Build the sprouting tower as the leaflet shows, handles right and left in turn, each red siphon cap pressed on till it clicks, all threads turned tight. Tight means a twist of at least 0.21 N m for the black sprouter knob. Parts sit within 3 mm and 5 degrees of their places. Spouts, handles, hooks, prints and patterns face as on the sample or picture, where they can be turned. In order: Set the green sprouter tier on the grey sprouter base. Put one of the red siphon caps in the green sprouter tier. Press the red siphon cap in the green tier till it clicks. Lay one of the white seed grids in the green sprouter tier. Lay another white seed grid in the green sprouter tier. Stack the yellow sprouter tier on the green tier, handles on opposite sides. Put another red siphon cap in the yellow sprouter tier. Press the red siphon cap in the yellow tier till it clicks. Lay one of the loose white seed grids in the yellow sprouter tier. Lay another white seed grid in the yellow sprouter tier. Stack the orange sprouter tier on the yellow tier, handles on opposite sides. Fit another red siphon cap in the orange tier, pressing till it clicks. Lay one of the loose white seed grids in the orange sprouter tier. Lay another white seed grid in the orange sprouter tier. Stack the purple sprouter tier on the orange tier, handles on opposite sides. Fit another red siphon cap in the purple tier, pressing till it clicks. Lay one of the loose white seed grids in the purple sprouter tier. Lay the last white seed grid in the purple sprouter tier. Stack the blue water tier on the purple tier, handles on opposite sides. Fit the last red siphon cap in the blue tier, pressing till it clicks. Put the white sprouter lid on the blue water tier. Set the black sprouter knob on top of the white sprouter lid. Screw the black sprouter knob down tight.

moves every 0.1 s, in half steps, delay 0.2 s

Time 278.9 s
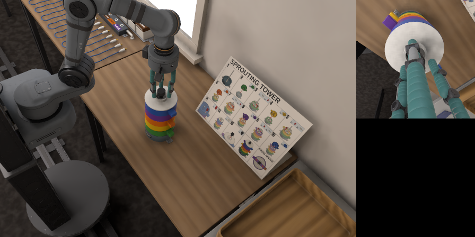C552 R501709439499600500583500556046e444623444

R500500500500526500500
R500500500500568500492
R500500500500600500500
R500500500500608500500
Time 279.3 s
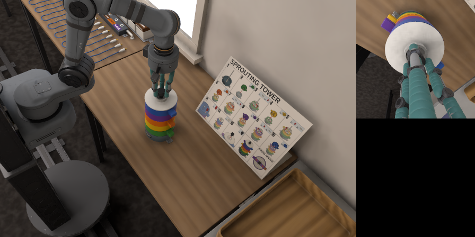C552 R501709439499600500591500541031e444623444

R500500500500610500504
R500500500500610500500
R500500500498610500500
R500500500498612500500
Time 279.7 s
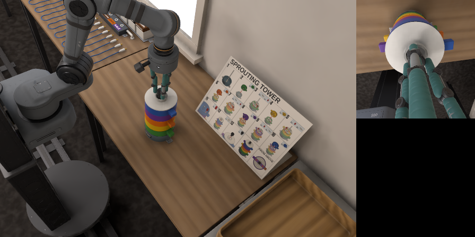C552 R501709439500600500593501462031e444623446

R502500500500612500500
R502500500500610500500
R502502500500610500500
R502502500500610500500
